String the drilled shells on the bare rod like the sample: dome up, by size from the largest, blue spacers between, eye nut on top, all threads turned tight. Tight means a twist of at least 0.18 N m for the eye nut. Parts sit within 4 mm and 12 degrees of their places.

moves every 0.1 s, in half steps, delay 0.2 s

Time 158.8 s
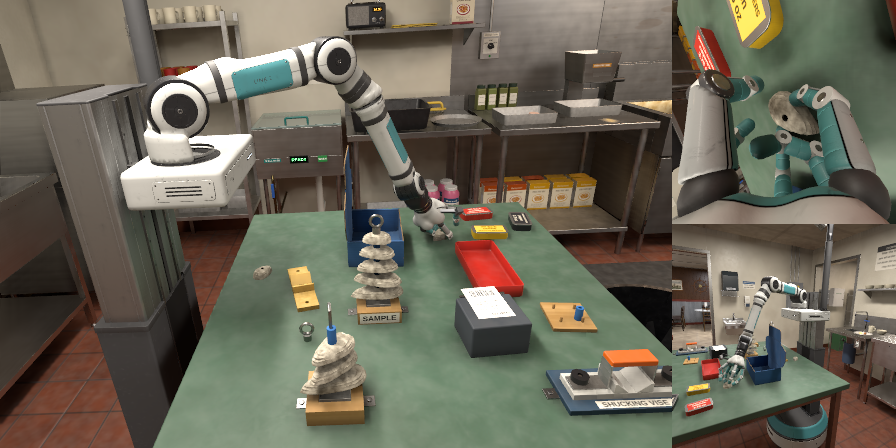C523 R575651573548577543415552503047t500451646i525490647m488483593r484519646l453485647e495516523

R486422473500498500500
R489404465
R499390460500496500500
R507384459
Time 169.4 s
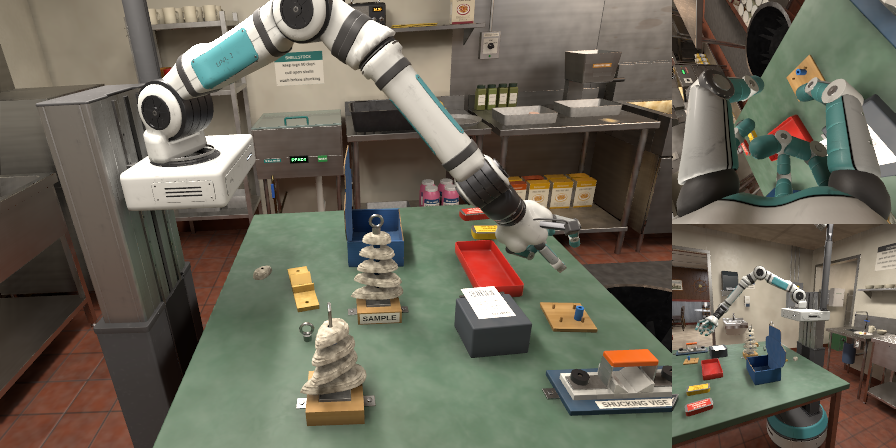C523 R600609450566571526425557534056t500451646i535488647m488483593r478530646l453485647e488492459

R545596515500510498500
R543582513500508498500
R535558511
R525536506
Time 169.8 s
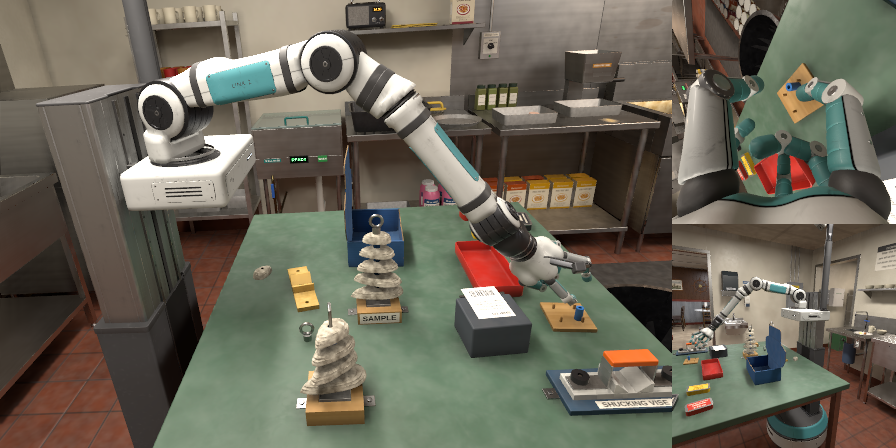C523 R611630454568570521429557541056t500451646i535488647m488483593r478530646l453485647e497513462

R512516501
hold
hold
hold
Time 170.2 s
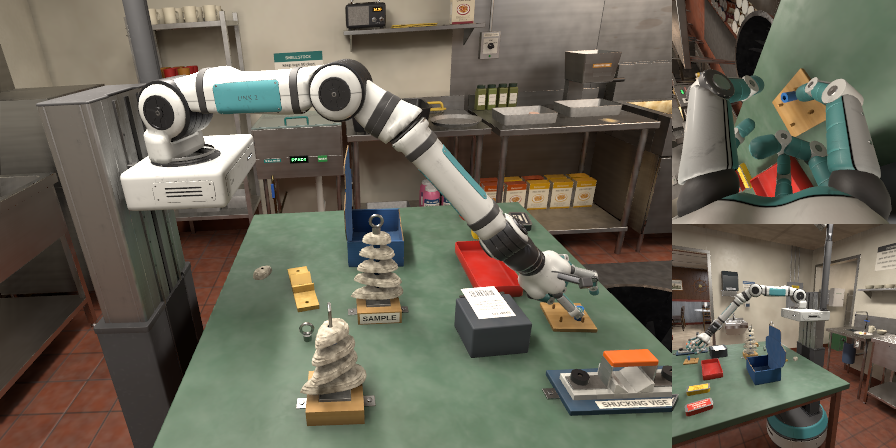C523 R616638455569570520430558542056t500451646i535488647m488483593r478530646l453485647e500525463

hold
hold
R496496498
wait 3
Ri494502501r504495501
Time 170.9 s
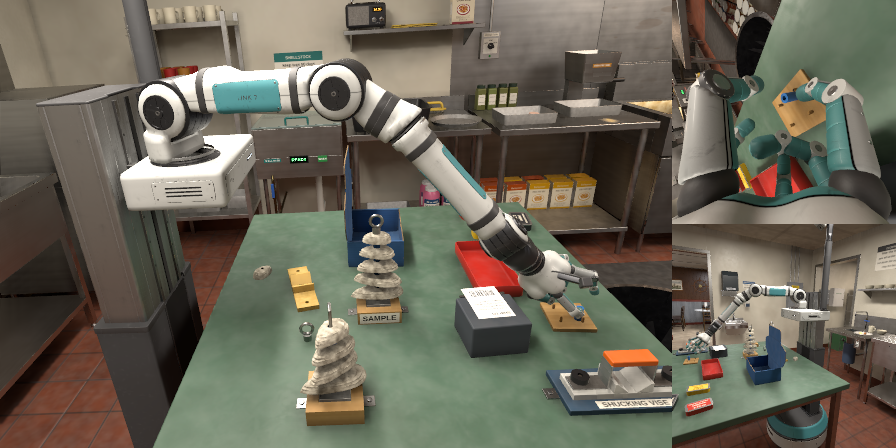C523 R616637455569570520430558542056t500451646i535488647m488483593r478530646l453485647e500525463

hold
Ri494502501r504495501
Ri492503500r504494501
Ri491503499r505494500
Rr505494499
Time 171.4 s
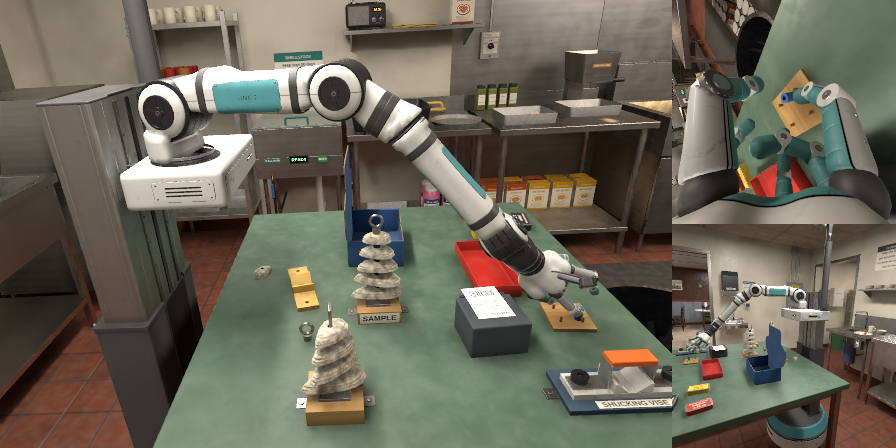C523 R616637455569570520430558542052t500451646i530490648m488483593r481526647l453485647e500525463

hold
hold
hold
R512512503r500499500
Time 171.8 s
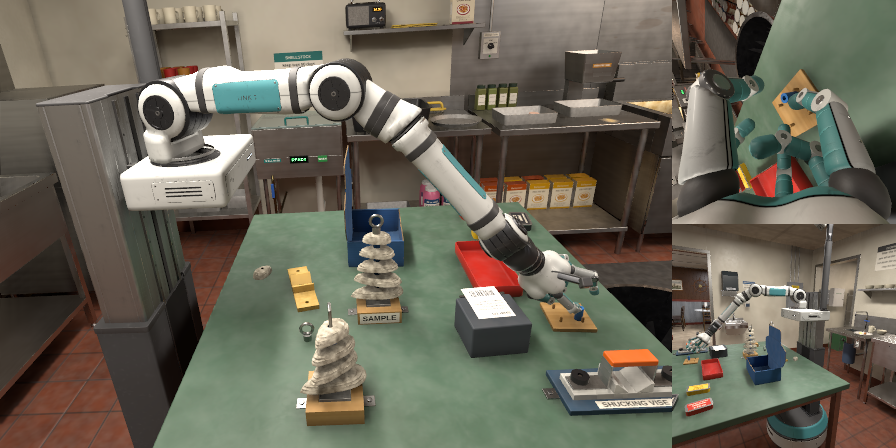C523 R616637455569570520430558542047t500451646i522493647m488483593r486519647l453485647e500525463

R527524508498500498500
R529530510
R525524508
R518522505
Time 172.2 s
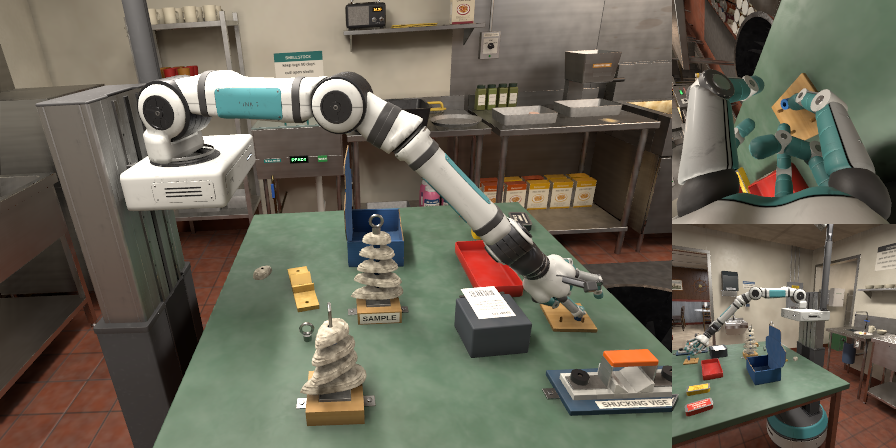C523 R620641456569570519430558541046t500451646i521493647m488483593r487518647l453485647e500531464

R514516503
R506508504
R500500502
hold
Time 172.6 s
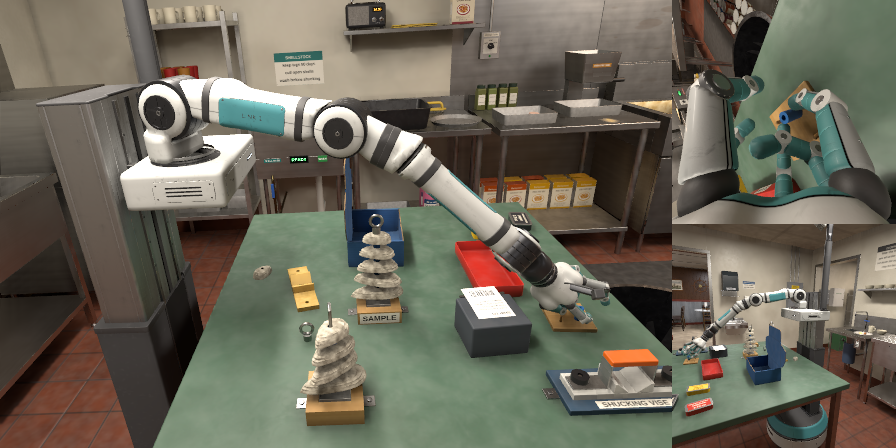C523 R625646457569570519430558541046t500451646i521493647m488483593r487518647l453485647e500543466

hold
hold
R496498500
hold
R494498500
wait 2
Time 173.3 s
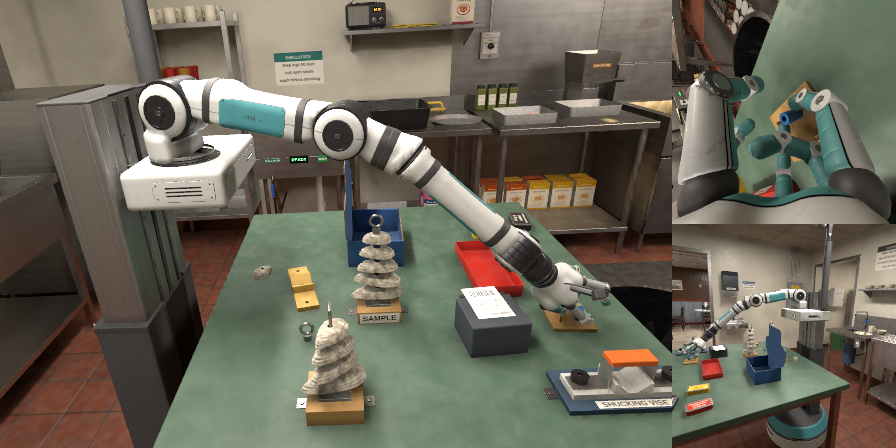C523 R625646457569569519430559541046t500451646i521493647m488483593r487518647l453485647e500544466

hold
Ri493502500r504495500
Ri488504494r507490494
Ri487504494r508489494
Ri487504492r508489493
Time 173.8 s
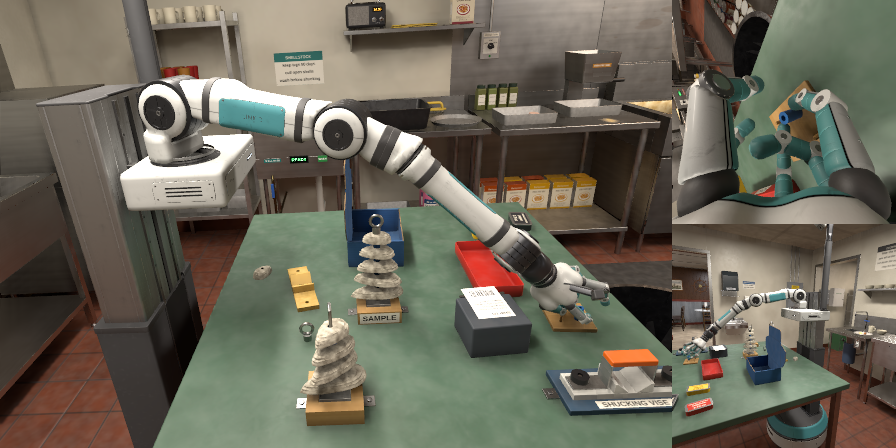C523 R624646457569569519430559541046t500451646i521493647m488483593r487518647l453485647e500543466

Ri488505492r508491493
Ri488506492r509491492
Ri489507492
hold
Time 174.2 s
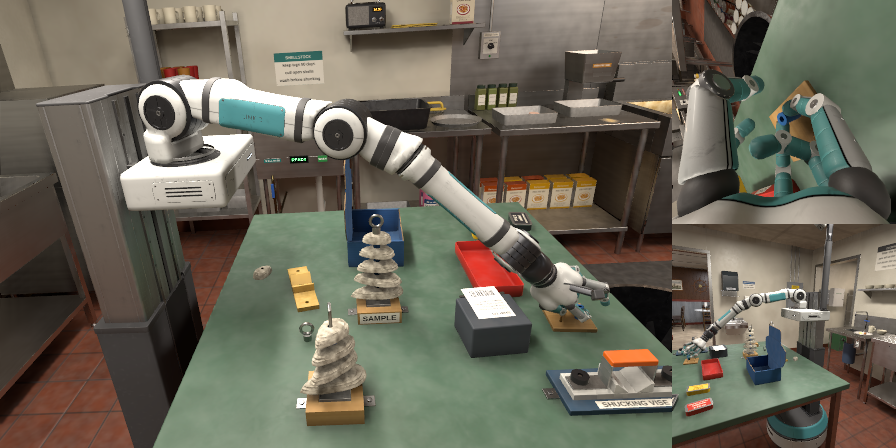C523 R624646457569569519430559541040t500451646i512494643m488483593r491510644l453485647e500543466

hold
R496470500
R498438500
R498406500
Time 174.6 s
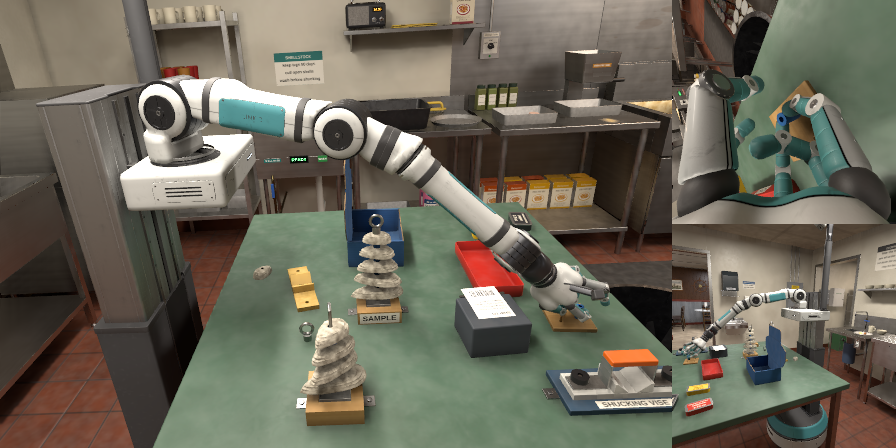C523 R624646457569569519430559541040t500451646i511494643m488483593r491510643l453485647e500543466

R494392500
R496382500
R496386500
R496408500
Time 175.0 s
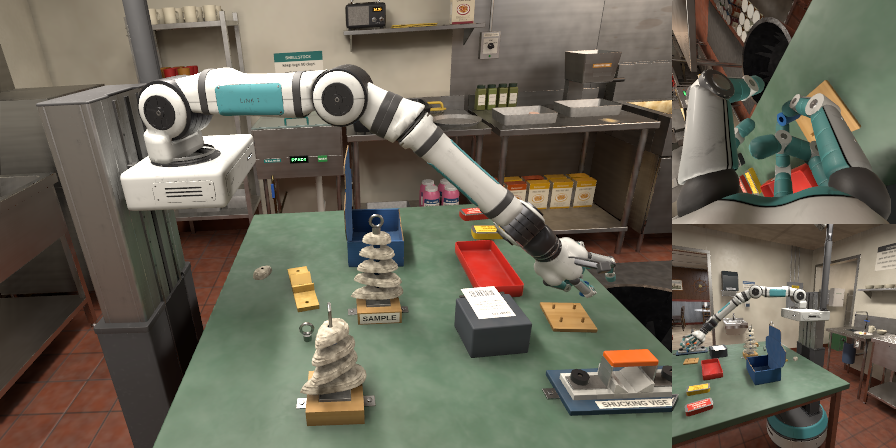C523 R625628457570569519431559541040t500451646i511494643m488483593r491510643l453485647e500525466

R496438500
R498468500
hold
hold
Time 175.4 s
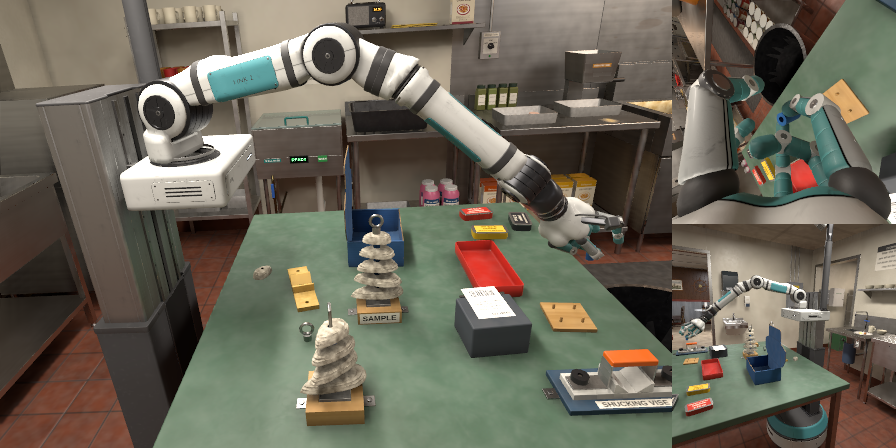C523 R624609457570569519430559541040t500451646i511494643m488483593r491510643l453485647e498509466

hold
B499501500
B494502500
B483505501
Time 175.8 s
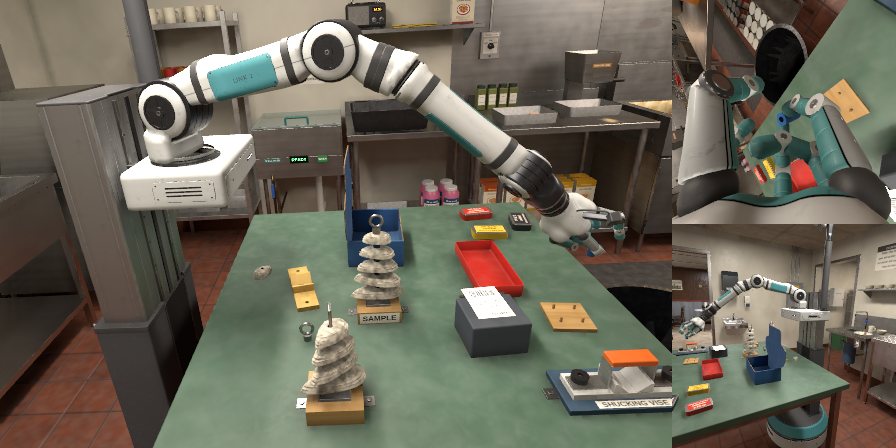C523 R624607457569569519430559541040t500451646i511494643m488483593r491510643l453485647e498508466

B471509501
B460514501
B451516501
B445518502
